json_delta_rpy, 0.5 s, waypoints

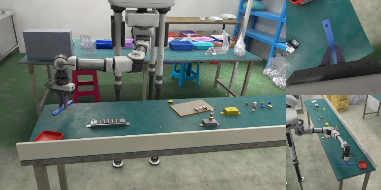R 660 -460 920, 6 -5 -100, -39 -92 3, 17. Base. Camera 1729 -234 1502, -88 15 -44, 15 99 4

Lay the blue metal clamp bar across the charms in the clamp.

{"arm": {"position": {"x": 46.0, "y": 111.1, "z": 19.2}, "rotation": {"roll": 1.8, "pitch": -13.7, "yaw": -32.4}, "grip": 0.11}}
